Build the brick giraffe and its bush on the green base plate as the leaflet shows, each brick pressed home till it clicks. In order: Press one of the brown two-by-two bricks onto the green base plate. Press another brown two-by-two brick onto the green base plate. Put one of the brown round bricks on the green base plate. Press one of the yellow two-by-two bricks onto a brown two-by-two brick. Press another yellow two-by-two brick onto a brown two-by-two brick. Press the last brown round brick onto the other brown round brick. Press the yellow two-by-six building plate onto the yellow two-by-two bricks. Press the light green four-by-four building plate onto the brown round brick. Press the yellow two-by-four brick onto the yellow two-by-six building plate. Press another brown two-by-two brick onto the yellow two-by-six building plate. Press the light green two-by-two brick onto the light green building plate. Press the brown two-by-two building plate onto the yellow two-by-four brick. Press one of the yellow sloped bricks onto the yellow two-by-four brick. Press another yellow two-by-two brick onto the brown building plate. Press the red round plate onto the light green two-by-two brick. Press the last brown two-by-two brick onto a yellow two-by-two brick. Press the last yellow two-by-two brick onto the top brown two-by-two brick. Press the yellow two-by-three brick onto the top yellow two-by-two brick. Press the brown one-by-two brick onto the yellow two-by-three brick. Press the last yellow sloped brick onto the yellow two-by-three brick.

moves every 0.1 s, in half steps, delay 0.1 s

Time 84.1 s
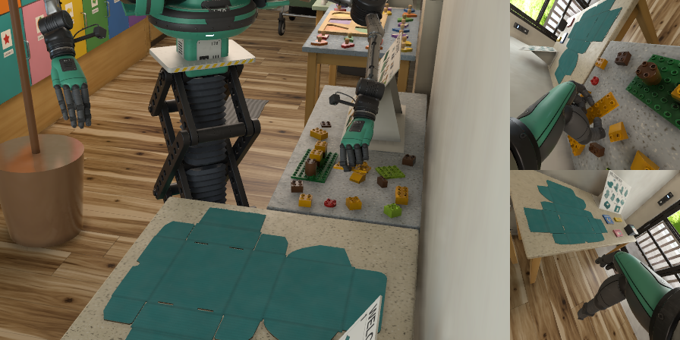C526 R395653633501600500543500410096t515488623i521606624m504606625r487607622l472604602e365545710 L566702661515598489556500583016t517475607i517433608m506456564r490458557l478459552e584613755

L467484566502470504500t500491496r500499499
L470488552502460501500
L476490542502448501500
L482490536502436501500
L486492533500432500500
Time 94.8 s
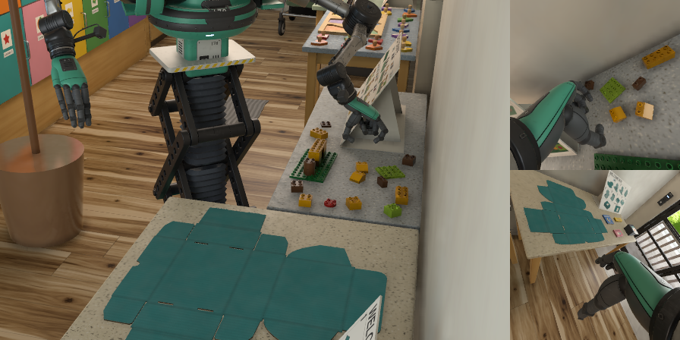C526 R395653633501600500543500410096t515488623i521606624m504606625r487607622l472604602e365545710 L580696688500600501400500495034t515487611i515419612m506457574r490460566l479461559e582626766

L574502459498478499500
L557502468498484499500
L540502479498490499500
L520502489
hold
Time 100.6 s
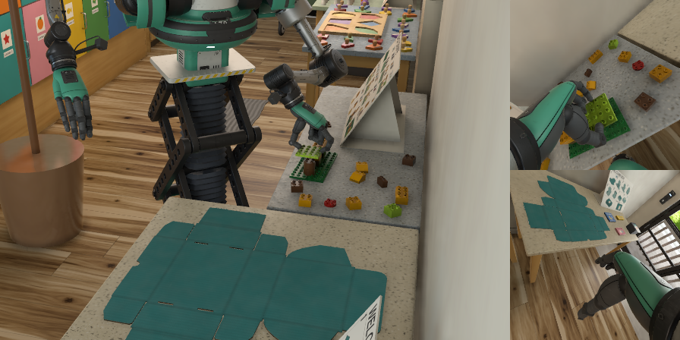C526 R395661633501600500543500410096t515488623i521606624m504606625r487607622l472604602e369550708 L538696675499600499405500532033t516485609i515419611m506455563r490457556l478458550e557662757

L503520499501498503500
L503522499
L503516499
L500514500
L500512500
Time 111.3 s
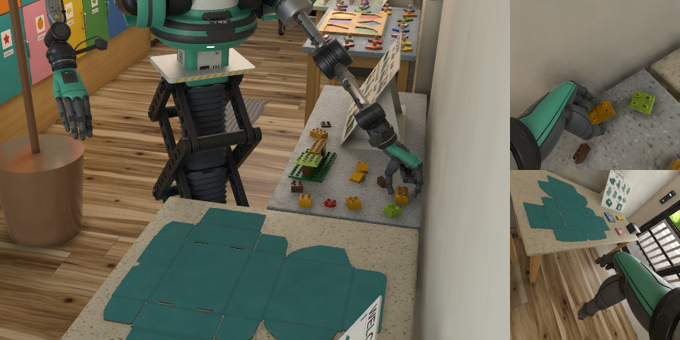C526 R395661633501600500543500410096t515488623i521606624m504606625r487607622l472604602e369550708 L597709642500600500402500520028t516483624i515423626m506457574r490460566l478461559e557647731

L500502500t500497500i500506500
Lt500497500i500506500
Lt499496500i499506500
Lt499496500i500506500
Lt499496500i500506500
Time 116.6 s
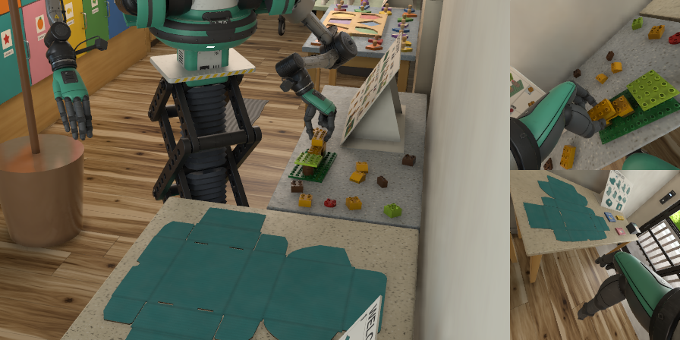C526 R395661633501600500543500410096t515488623i521606624m504606625r487607622l472604602e369550708 L548696701500600501406500533016t518476624i516436625m507454562r490457556l478458551e568655782

L500506500
L500506500t501469489
L500504500
L500504500
hold
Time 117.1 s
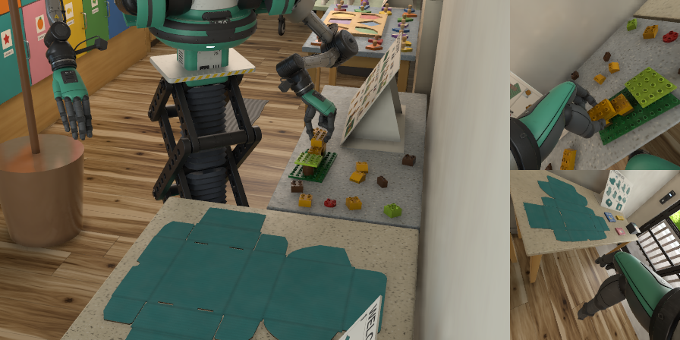C526 R395661633501600500543500410096t515488623i521606624m504606625r487607622l472604602e369550708 L548697701500600501407500537016t517476624i516436625m507454562r490457556l478458551e569654783

hold
L502514501
L502524501
L501528503
L502532501
Le502500501
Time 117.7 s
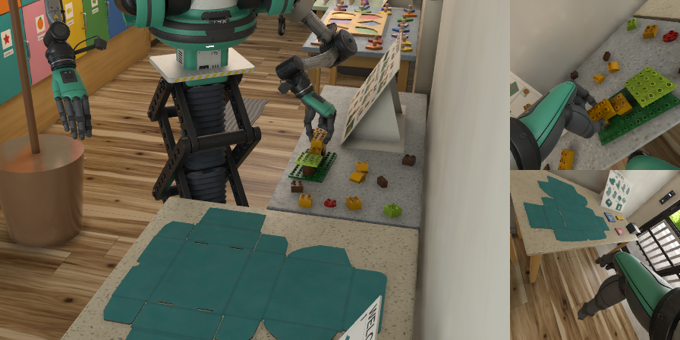C526 R395661634501600500543500410096t515488623i521606624m504606625r487607622l472604602e369550708 L548698701501600500407501537015t517476624i516436625m507454562r490457556l478458551e568654784

hold
L501518503
L501510503
hold
L499510502
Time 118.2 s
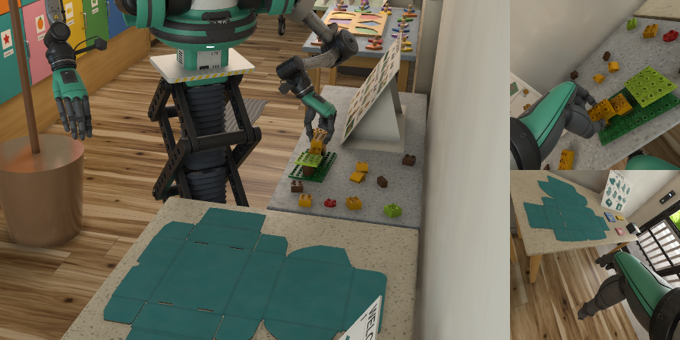C526 R395661633501600500543500410096t515488623i521606624m504606625r487607622l472604602e369550708 L548698701501600500407500537016t517476624i516436625m507454562r490457556l478458551e569653784

hold
hold
L499506502t500476493i503523492
L499500502t500492498i501508498
L499500502t500501500i501500500
L501496503t500501500i501499500
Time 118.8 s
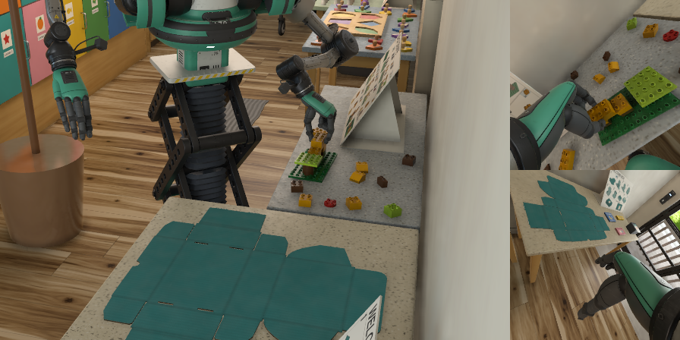C526 R395661633501600500543500410096t515488623i521606624m504606625r487607622l472604602e369550708 L548698701501600501407500537016t517476624i515436625m507454562r490457556l478458551e569654783

L499482502t500501500i500498500
L500466500500502500500t500502500i500498500
L500454500t500505500i500494500m500501502r500501501l500501501
L500452500t499507500i500490500m500502506r500502504l500500503
L500470500t498504500i499492500m500502507r500501503l500501504
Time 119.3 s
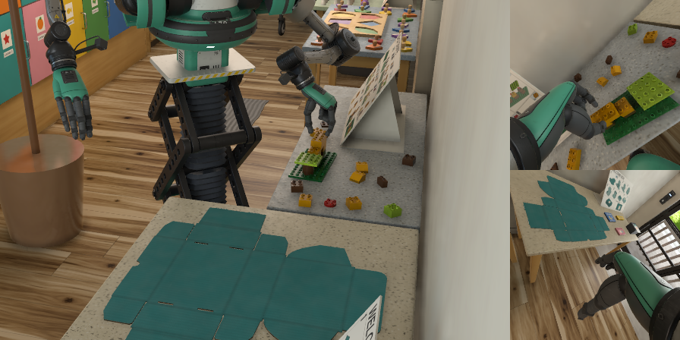C526 R395661633501600500543500410096t515488623i521606624m504606625r487607622l472604602e369550708 L548690701500600501407500538024t517481624i516430625m507455563r490458557l478458552e570653783

L500490500i499495500m500501507r500501507l501502506
Lm500500506r500501505l501502503
Lr500501505
Lt500499500r500500501l500500502
Lt500502501i501495501m499500505
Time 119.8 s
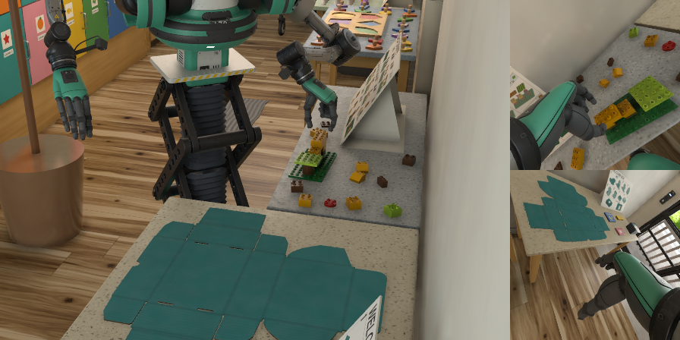C526 R395661633501600500543500410096t515488623i521606624m504606625r487607622l472604602e369550708 L548688701500600501407500538029t515484624i515423626m507457573r490460565l478460557e570653782

Lt500511501i503486501m498495523
Lt500521500i504480500m498472544r500500501l501501501
Lt500524498i506478498m500448545
Lt500518498i504488499m502448528r500500502
Lt500510498i504492499m501465509
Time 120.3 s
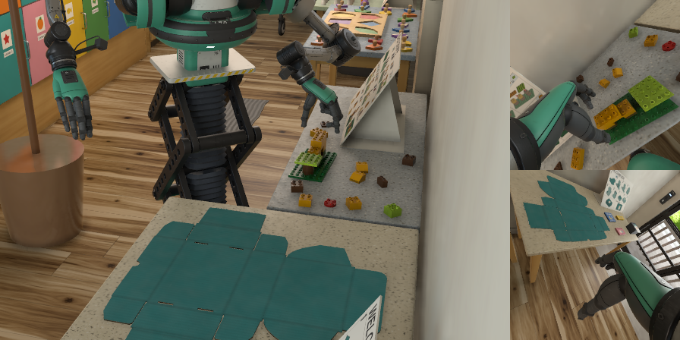C526 R395661633501600500543500410096t515488623i521606624m504606625r487607622l472604602e369550708 L548688701500600501407500538081t515506624i521399625m505421623r490460565l479461559e570653782

Li502497499m501482500
hold
hold
hold
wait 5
L490500473500512500500t500491501i501502500m500505500
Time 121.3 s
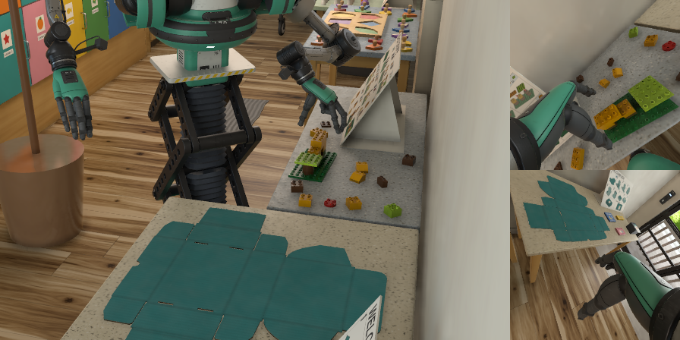C526 R395661633501600500543500410096t515488623i521606624m504606625r487607622l472604602e369550708 L548688701500600501407500538096t515512623i523398626m506394625r490460566l479461559e570653782

L477504443500528500500t500485501i501508500m500511500
L467506417500548500500t500484501i501509499m500513500e501504450
L463506403499564502500t500487500m500513500
L462506400497572501500t500487500i500507499m500512500
L462506405497576501500t500493500i500511500m500512500
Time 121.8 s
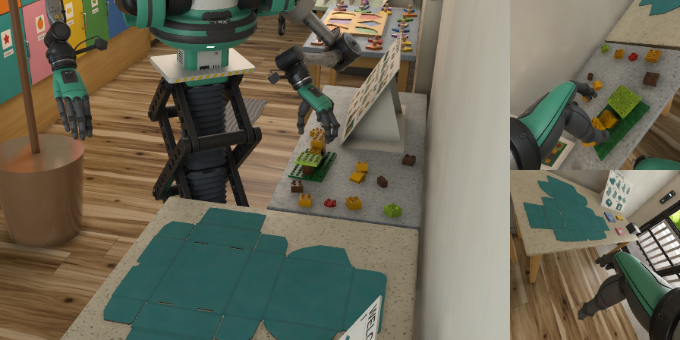C526 R395661633501600500543500410096t515488623i521606624m504606625r487607622l472604602e369550708 L543689688501600502420500560076t515497624i524408626m506406625r490460566l479461559e570654772

L463508408497578501500t500494500i500513500m500511500
L463512408496576502500t500496500i500505500m500505500
L464522409496570502500i500504500m500504500
L467532417498560503500t500499500i500501500m500501500
L478540446498540503500t500492499i499506499m500505499r500500498l500499499e493496464
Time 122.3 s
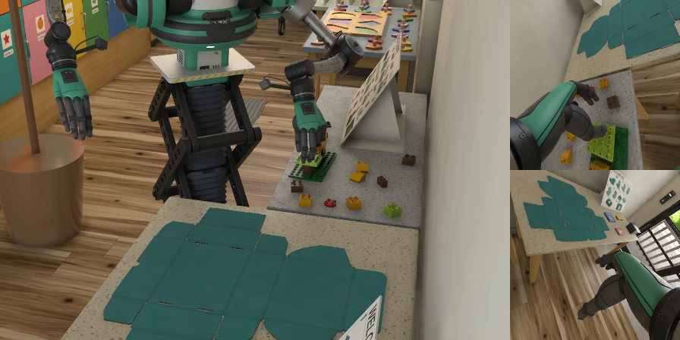C526 R395661633501600500543500410096t515488623i521606624m504606625r487607622l472604602e369550708 L532693661501600501482499598050t515485624i524420625m506421625r490460566l479461559e569652759

L490542476496522502500t500499500i500501500m500501500r499500500l500499500
L498528495t500491499i500505500m500505499r500500498l500500499
Lt500503501i500499501m500498501r500500501l500500501
hold
L500500500500500500500
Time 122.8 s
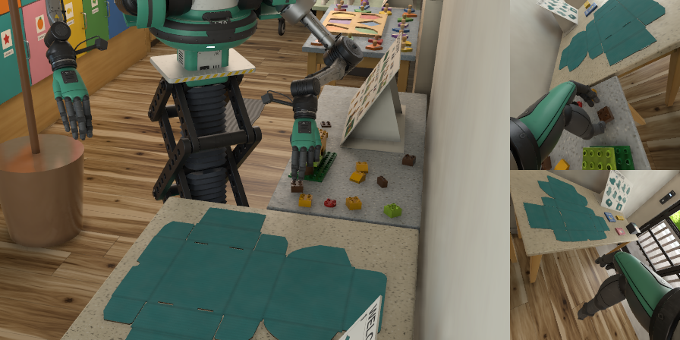C526 R395661633501600500543500410096t515488623i521606624m504606625r487607622l472604602e369550708 L529701653500600500503500600039t515479624i524425625m506425625r490460565l479461559e568652754

L500504500m500499500
L501518498
L502534497
L502538497
L501534498
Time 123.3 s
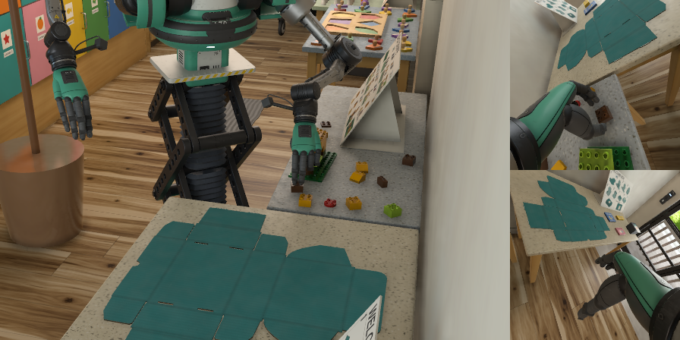C526 R395661633501600500543500410096t515488623i521606624m504606625r487607622l472604602e369550708 L529705653500600500503500600046t515484625i523423626m506422625r490460566l479461560e567653754

L500524500
L500514500
hold
hold
L499500502
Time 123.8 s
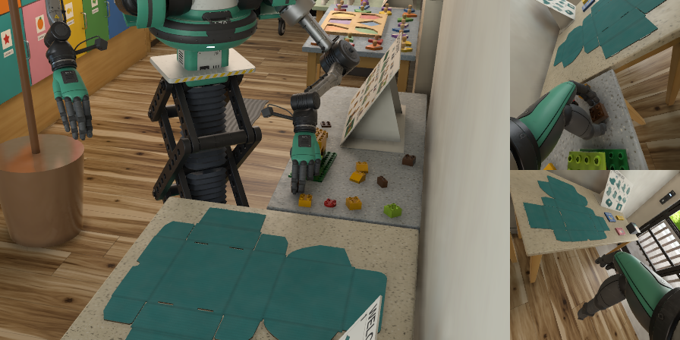C526 R395661633501600500543500410096t515488623i521606624m504606625r487607622l472604602e369550708 L529711653500600500503500600046t515484625i523423626m506422625r490460566l479461560e565654754

hold
L500500500t500496500i500504500m500503500
Lt500494500i500506500m500505500
Lt500494500i500506500m500505500
Lt500494500i500506500m500505500
Lt500495500i500506500m500505500
Lt500495500i500506500m500505500
